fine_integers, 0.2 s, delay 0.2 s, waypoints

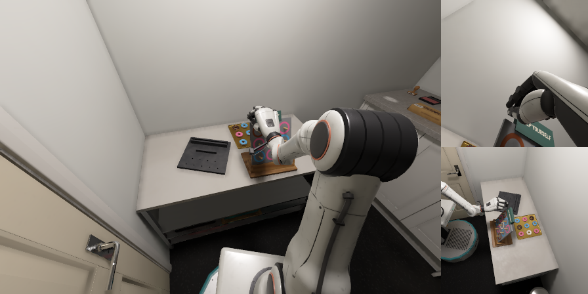R 758 98 306, 81 30 -51, 48 18 86, 0, tips 21 60 177, 34 73 178, 9 74 178, -14 58 88, -30 56 80. Base. Head 8 45. Camera 22 167 799, 71 10 -70, 13 -99 0
75844,9758,30572,13300,19104,10911,0,2124,5959,17658,3398,7329,17825,910,7397,17779,-1383,5798,8820,-2997,5618,7993,0,0,0,1346,7771

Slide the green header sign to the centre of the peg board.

77444,9955,29615,13214,19128,10888,0,2121,6339,17554,3286,7121,17791,899,7280,17730,-1398,5807,8761,-3004,5672,7945,53,13,0,1346,7771
